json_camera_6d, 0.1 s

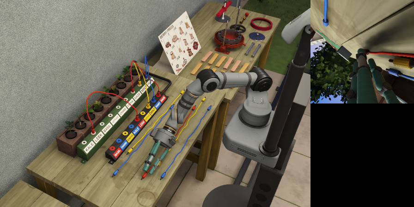R -36 310 1752, -48 84 -24, 24 39 89, 28. Base. Camera 1417, 3 -75 -66
{"arm": {"position": [-0.036, 0.310, 1.752], "rotation": [-0.842, -0.373, 0.391, 0.240, 0.391, 0.889], "gripper": 0.028}, "base": [0.000, 0.000, 0.000]}

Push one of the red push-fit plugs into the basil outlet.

{"arm": {"position": [-0.041, 0.321, 1.752], "rotation": [-0.846, -0.369, 0.385, 0.236, 0.389, 0.890], "gripper": 0.028}, "base": [0.000, 0.000, 0.000]}
